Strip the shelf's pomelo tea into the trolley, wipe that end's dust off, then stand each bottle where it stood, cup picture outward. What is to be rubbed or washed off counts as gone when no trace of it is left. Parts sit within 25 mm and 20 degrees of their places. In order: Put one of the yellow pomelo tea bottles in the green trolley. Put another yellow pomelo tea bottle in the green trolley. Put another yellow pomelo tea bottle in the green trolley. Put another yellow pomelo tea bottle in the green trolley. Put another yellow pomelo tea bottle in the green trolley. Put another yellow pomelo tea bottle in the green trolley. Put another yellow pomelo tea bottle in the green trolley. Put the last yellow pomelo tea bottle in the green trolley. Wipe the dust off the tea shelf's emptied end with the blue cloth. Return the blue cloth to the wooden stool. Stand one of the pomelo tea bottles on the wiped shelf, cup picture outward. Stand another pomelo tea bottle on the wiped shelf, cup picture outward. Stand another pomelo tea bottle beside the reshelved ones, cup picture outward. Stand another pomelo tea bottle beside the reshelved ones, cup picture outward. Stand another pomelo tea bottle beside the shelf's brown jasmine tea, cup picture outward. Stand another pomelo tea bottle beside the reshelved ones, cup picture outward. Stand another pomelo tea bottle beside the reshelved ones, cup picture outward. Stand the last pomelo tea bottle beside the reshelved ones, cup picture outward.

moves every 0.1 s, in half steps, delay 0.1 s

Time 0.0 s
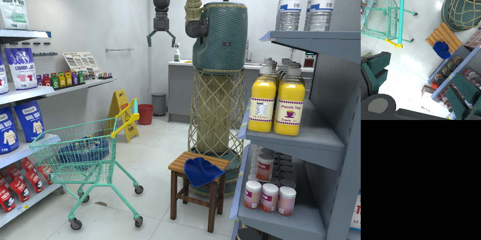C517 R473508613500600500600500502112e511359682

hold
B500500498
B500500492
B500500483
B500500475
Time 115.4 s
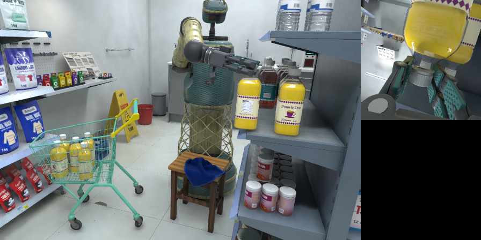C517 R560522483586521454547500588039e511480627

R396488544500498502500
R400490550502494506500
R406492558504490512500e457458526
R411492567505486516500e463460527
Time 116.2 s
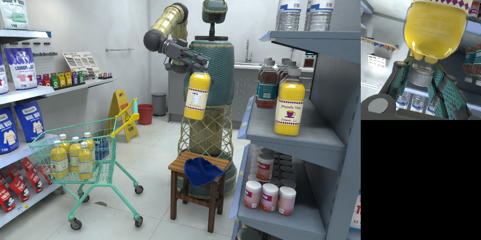C517 R519521507587537467536499593039e495461638

R417496575503480522500e481474521
R417498575505480522500e483476521
R417500577505480522500e483478519
R415502577505480522500e485480519
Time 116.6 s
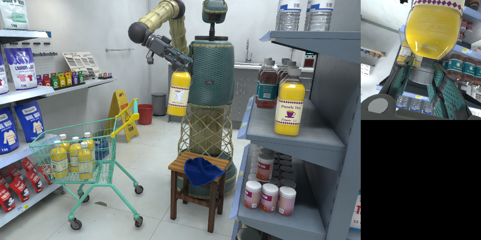C517 R499522525583553482521500598039e489454645

R415502575503480522500e487478520
R417504577501480522500e487480520
R417504577501478522500e487482520
R417506575501478520500e487484518
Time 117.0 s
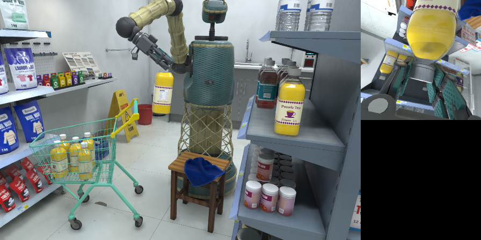C517 R480524542576565494507500600039e486450650

R415508575501478520500e487484516
R417510575499476520500e489484518
R419512577499476520500e489486518
R417514575497476520500e489486518
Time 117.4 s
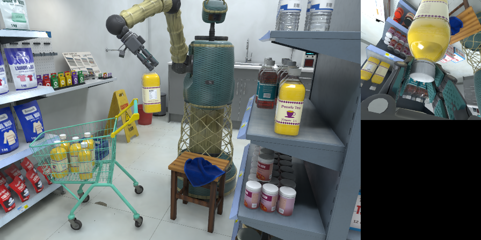C517 R465527556567574505493500600039e484447652

R417516575497476518500e487486518
R419518575497474516500e485484519
R421522577495474516500e485486519
R423522577495474516500
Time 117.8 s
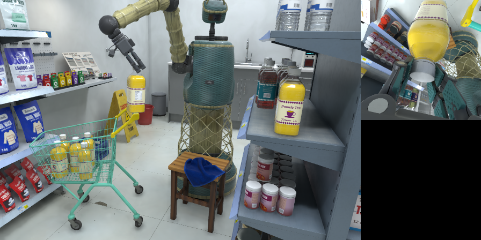C517 R445533574554583515473500596039e480443657

R425522577495474516500e520496501
R427522579493472516500e547504484
R431524579493472518500e553508480
R431522583493472518500e555514474
